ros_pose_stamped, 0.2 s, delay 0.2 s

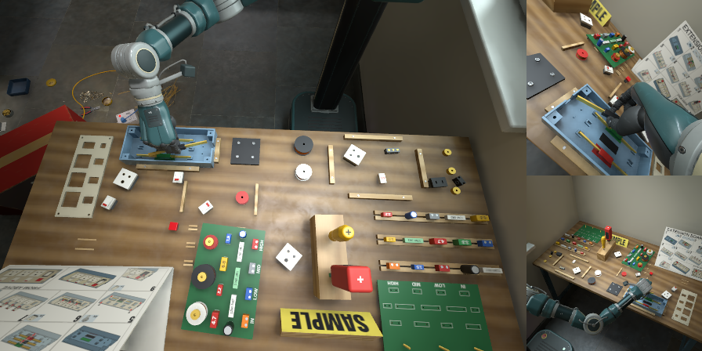R 535 -577 72, 3 0 -100, 97 26 3, 0, tips 15 37 124, 17 58 125, 7 45 63, -11 42 56, -22 42 51. Base. Camera 809 -330 667, -33 -1 -95, -6 100 1
pose: {position: {x: 0.5351, y: -0.5774, z: 0.0725}, orientation: {x: 0.610, y: 0.792, z: 0.007, w: 0.012}}
gripper: {position: 0.0000}
thumb: {thumb_x: 0.0153, thumb_y: 0.0365, thumb_z: 0.1237}
index: {index_x: 0.0165, index_y: 0.0579, index_z: 0.1252}
middle: {middle_x: 0.0067, middle_y: 0.0449, middle_z: 0.0628}
ring: {ring_x: -0.0105, ring_y: 0.0423, ring_z: 0.0557}
little: {little_x: -0.0222, little_y: 0.0421, little_z: 0.0506}
base: {forward: 0.0000, left: 0.0000, turn_left: 0.000}

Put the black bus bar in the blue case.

pose: {position: {x: 0.5144, y: -0.6342, z: 0.0513}, orientation: {x: 0.715, y: 0.699, z: 0.008, w: 0.014}}
thumb: {thumb_x: 0.0171, thumb_y: 0.0516, thumb_z: 0.1186}
index: {index_x: 0.0187, index_y: 0.0428, index_z: 0.1195}
middle: {middle_x: 0.0067, middle_y: 0.0449, middle_z: 0.0627}
ring: {ring_x: -0.0108, ring_y: 0.0425, ring_z: 0.0556}
little: {little_x: -0.0218, little_y: 0.0421, little_z: 0.0505}
